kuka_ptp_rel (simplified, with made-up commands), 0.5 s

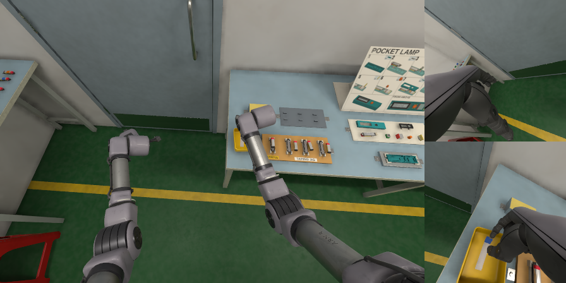R joints 22 1 75 -5 -76 34, 563 -281 866, -18 25 -95, 83 -49 -28, 7, tips 15 31 124, 22 62 125, 5 43 74, -11 40 66, -27 38 59. L joints 33 -1 52 150 50 -150, 663 219 833, 3 20 -98, -93 -34 -10, 96, tips 15 12 123, 26 -105 124, 5 -106 125, -16 -106 122, -40 -102 103. Torso joints 554. Base. Camera 218 -18 1644, 40 -12 -91, -29 -96 0

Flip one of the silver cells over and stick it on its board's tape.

R: PTP_REL {A1 -6.71, A2 7.85, A3 10.61, A4 10.67, A5 0.31, A6 0.35}
R: GRIP(29.0)
R: SET_thumb({thumb_x 0.1, thumb_y -16.2, thumb_z 0.0})
R: SET_index({index_x 1.5, index_y 17.4, index_z 0.4})
